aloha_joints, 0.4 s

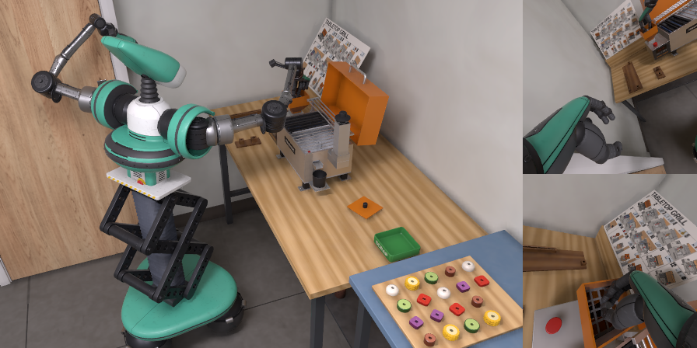R joints 95 38 -70 63 75 -70 13, 693 -234 237, -5 6 -100, 98 20 -4, 6, tips 15 34 125, 24 54 125, 7 55 125, -10 43 56, -22 41 51. L joints 82 112 -30 121 122 -87 1, 310 372 418, 0 0 -100, -94 34 0, 41, tips 15 -19 124, 24 -74 126, 7 -75 125, -10 -40 66, -22 -39 60. Torso joints 227. Base. Camera -1053 -1298 1265, 66 48 -58, 57 -82 -4
[1.439, 1.963, -0.515, 2.105, 2.130, -1.520, 0.026, 0.42, 0.015, -0.019, 0.124, 0.024, -0.074, 0.126, 0.007, -0.075, 0.125, -0.010, -0.040, 0.066, -0.022, -0.039, 0.060, 1.651, 0.662, -1.218, 1.098, 1.313, -1.218, 0.225, 0.06, 0.015, 0.034, 0.125, 0.024, 0.054, 0.125, 0.007, 0.055, 0.125, -0.010, 0.043, 0.056, -0.022, 0.041, 0.051, 0.227, 0.000, 0.000, 0.000]

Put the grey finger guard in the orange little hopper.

[1.439, 1.963, -0.515, 2.105, 2.130, -1.520, 0.026, 0.42, 0.015, -0.019, 0.124, 0.024, -0.075, 0.126, 0.007, -0.075, 0.125, -0.010, -0.040, 0.065, -0.021, -0.039, 0.059, 1.651, 0.661, -1.219, 1.098, 1.313, -1.219, 0.225, 0.17, 0.015, 0.028, 0.125, 0.024, 0.061, 0.125, 0.007, 0.062, 0.126, -0.010, 0.043, 0.057, -0.021, 0.041, 0.052, 0.227, 0.000, 0.000, 0.000]
